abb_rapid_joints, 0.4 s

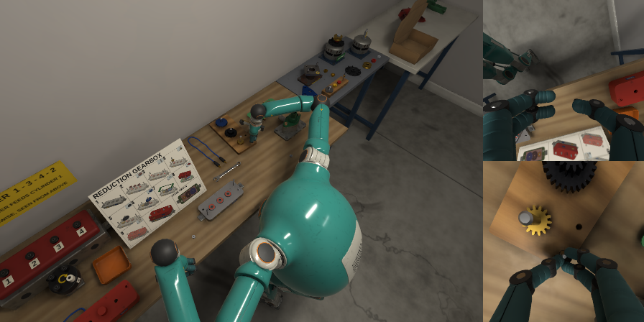R joints 50 97 -22 122 -93 86 -60, 431 -386 36, 11 -9 -99, 24 -96 11, 0, tips 0 -8 145, 12 10 146, -12 4 145. L joints 135 125 -82 131 -62 106 89, 297 397 198, -1 0 -100, 62 78 -1, 22, tips 0 20 129, 12 -19 130, -12 -19 130. Torso joints 386. Base. Camera 10 514 1195, 28 -52 -81, -87 -50 2
T_ROB_R: MoveAbsJ [50.1,96.5,-22.3,121.8,-93.3,86.1,-60.2], vmax, fine, tool0;
T_ROB_R: g_MoveTo 0.0;
T_ROB_R: Set_thumb [0.0,-7.5,144.9];
T_ROB_R: Set_index [11.5,9.8,146.5];
T_ROB_R: Set_middle [-11.5,3.8,144.8];
T_ROB_L: MoveAbsJ [134.8,125.4,-81.9,130.7,-62.5,105.5,88.7], vmax, fine, tool0;
T_ROB_L: g_MoveTo 21.9;
T_ROB_L: Set_thumb [0.0,20.4,129.4];
T_ROB_L: Set_index [11.5,-18.6,130.4];
T_ROB_L: Set_middle [-11.5,-18.6,130.5];
Set_torso [385.7];
Set_base [0.0,0.0,0.0];

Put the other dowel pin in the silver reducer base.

T_ROB_R: MoveAbsJ [50.3,96.6,-22.2,121.8,-93.1,86.2,-60.3], vmax, fine, tool0;
T_ROB_R: Set_thumb [0.0,-2.4,142.9];
T_ROB_R: Set_index [11.5,2.7,144.1];
T_ROB_R: Set_middle [-11.5,2.4,144.1];
T_ROB_L: g_MoveTo 22.2;
T_ROB_L: Set_thumb [0.0,19.6,129.0];
T_ROB_L: Set_index [11.5,-18.7,130.5];
T_ROB_L: Set_middle [-11.5,-18.1,130.3];
